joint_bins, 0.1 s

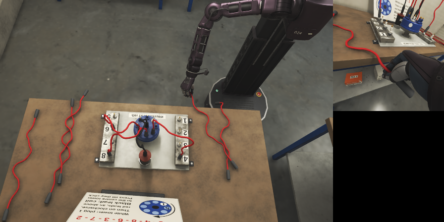R joints -33 71 -10 78 41 0 73, 337 -517 831, 27 30 -92, 78 -63 3, 0, tips 13 32 105, 17 41 104, 3 41 104, -8 33 56, -18 33 50. Torso joints 771. Base. Camera 1061 -722 2069, -44 5 -90, -5 100 8

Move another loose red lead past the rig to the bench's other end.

129 127 127 127 128 129 128 0 128 128 128 128 128 128 128 128 128 128 128 128 128 128 128 128 128 128 128
